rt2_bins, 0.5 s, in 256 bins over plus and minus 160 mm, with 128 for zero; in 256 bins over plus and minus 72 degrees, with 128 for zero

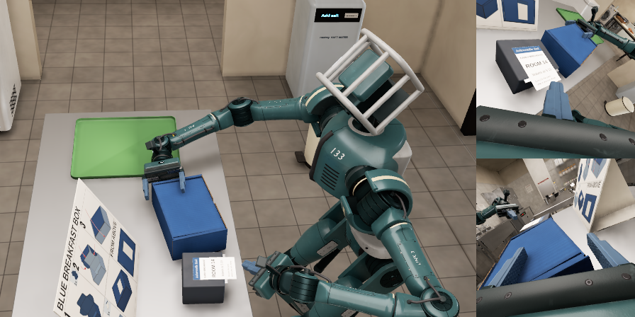R 585 -74 933, 1 100 -5, 98 -2 -21, 99. L 395 279 982, 46 -76 -46, -72 -62 30, 0. Base. Camera 670 1283 2171, -17 -76 -63, -98 16 7

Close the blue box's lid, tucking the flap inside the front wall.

0 132 128 133 128 140 128 25 128 128 124 119 137 132 220 128 128 128
